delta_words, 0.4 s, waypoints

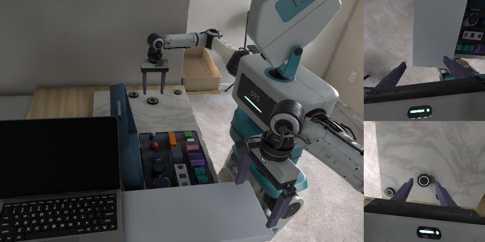R -61 811 1284, 0 100 -1, -98 0 -20, 74. L 245 602 485, 0 100 0, -41 0 91, 128. Base. Camera 1749, 6 61 79, 100 -10 0

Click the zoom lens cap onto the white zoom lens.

R left 2 down 53 away 8 tipaway 1 L right 0 B500500500
